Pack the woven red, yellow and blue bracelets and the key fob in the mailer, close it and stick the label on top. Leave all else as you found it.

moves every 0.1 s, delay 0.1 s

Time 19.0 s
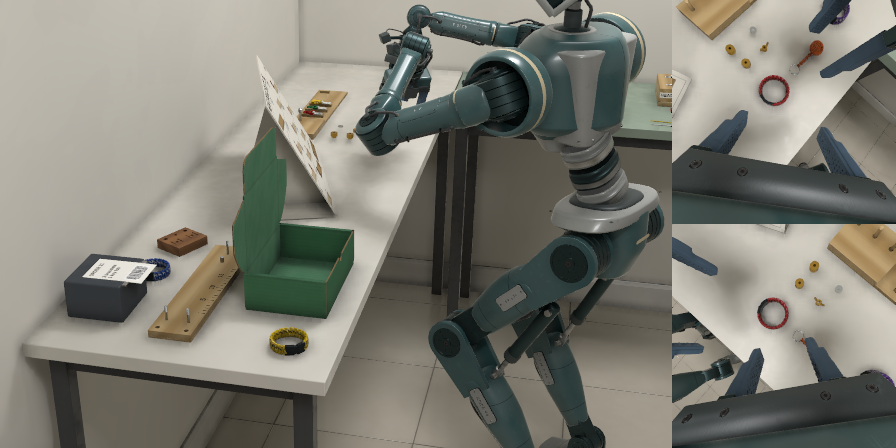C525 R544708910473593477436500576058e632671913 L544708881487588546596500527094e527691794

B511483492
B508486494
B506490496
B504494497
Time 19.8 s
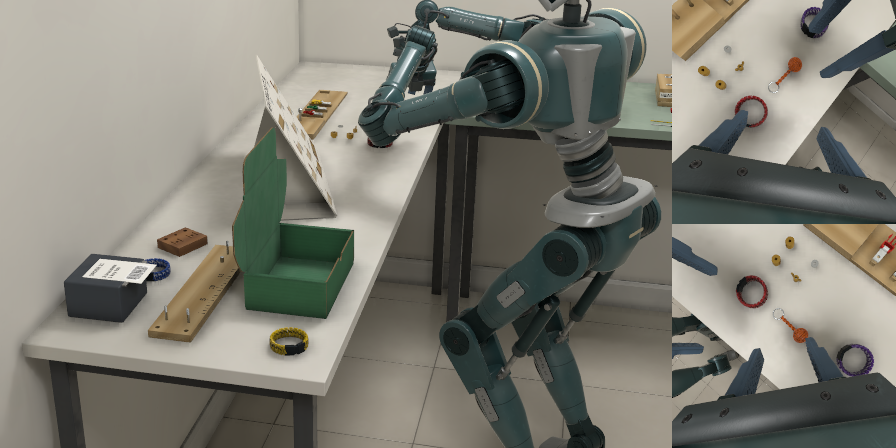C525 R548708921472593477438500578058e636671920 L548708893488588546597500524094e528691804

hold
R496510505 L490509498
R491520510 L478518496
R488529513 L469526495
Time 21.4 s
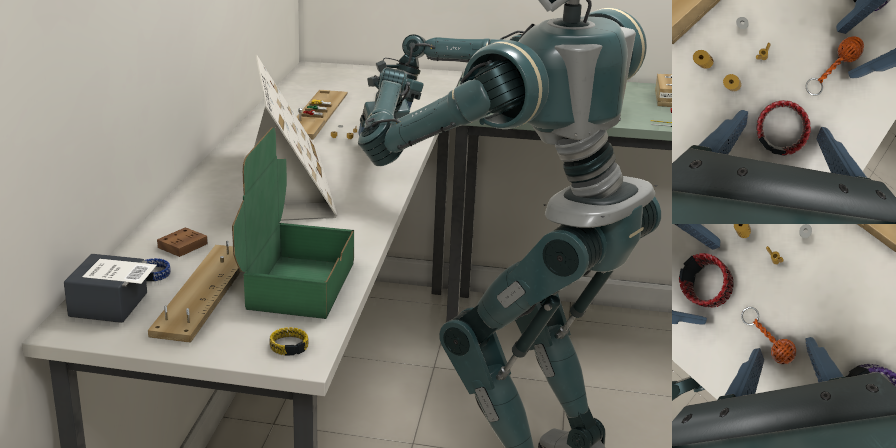C525 R541733926472593478438500579056e628680914 L532734893489588546597500523091e528700795

hold
hold
hold
hold
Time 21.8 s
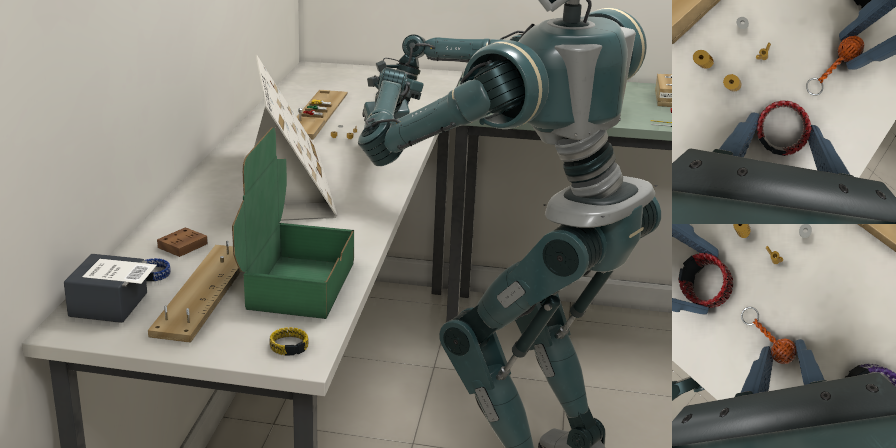C525 R541733926472593477438500579031e628680914 L532734893489588546597500523066e528700795

R500497500 L500497500
R500485500 L500484500
R500470500 L500469500500499500504
R502458500500501500500 L502458500500496500500
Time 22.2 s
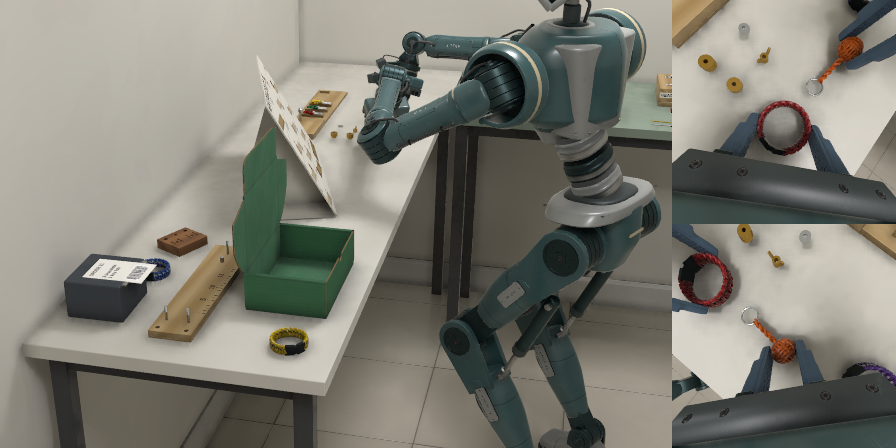C525 R541727926472593478438500579031e628677915 L532728893489588546597500524066e527697796

R508455498500503499500 L506454499500493500500
R521460496499507498500 L511459497500488500500
R534469494498512498500 L514468496500484500500
R543481493497515497500 L515477495499482500500
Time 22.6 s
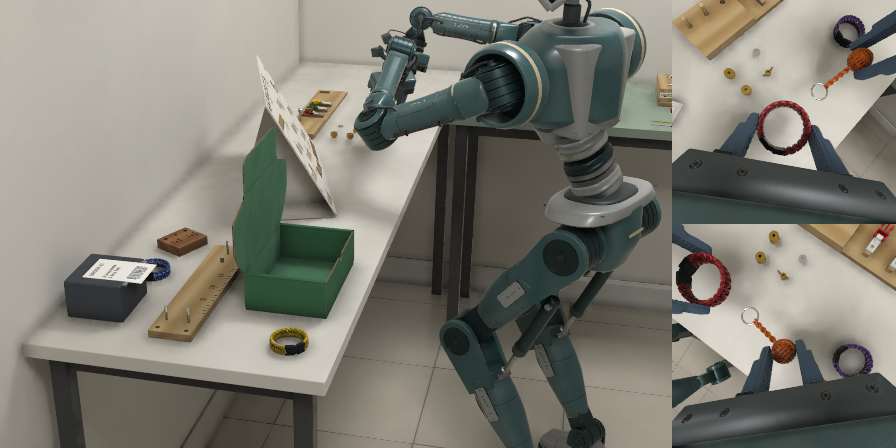C525 R549711924471594480446502584031e638672921 L536711892482588544592500539066e526691801

R547490492497517496500 L516482495499481500500
R548495491497518495500 L516485495500481500500e503487515
R547495491497517496500 L516486495500481500500e501481515
R544493492497515496500 L516485494500481500500e502479516
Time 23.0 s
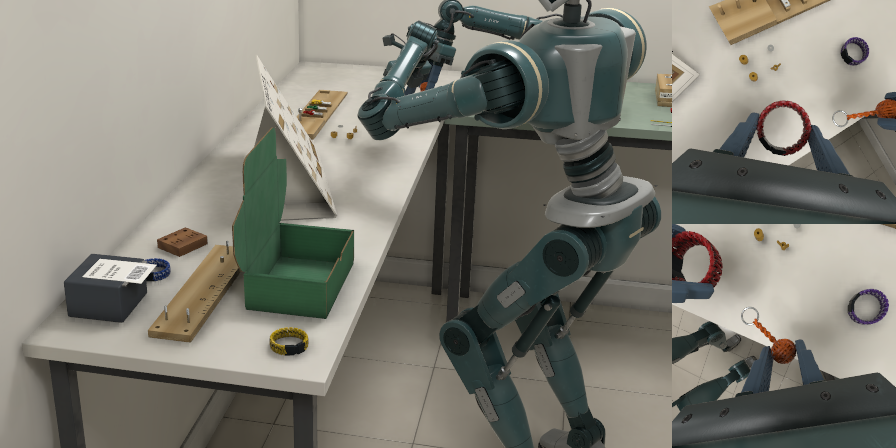C525 R569707921472595484469507595031e658672926 L543704890470588537578500563066e528686808

R537492494498513496500 L516487494499482500500e504482516
R522494496498508498500 L515488495500484500500e504480516
R508498498499503499500 L512490496500486500500e503481513
L507494498500491500500e502487508
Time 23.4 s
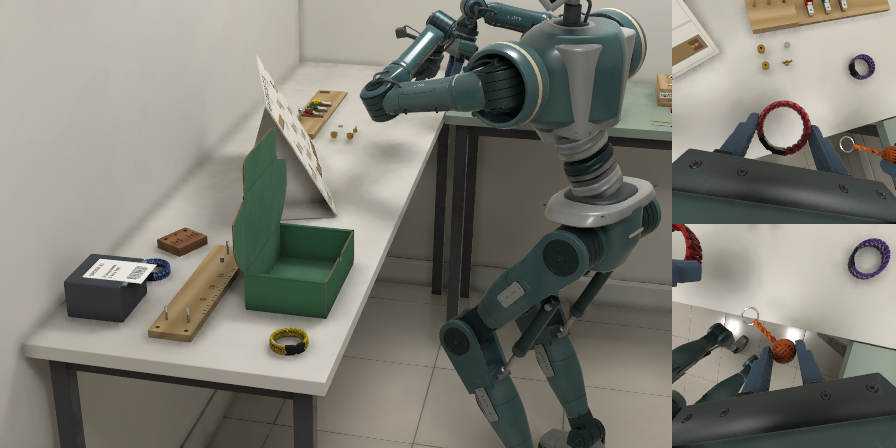C525 R579705919473595485481510598031e667671927 L549699887462588529561500579066e530678814

L502498499
hold
hold
B500501500
B499502501
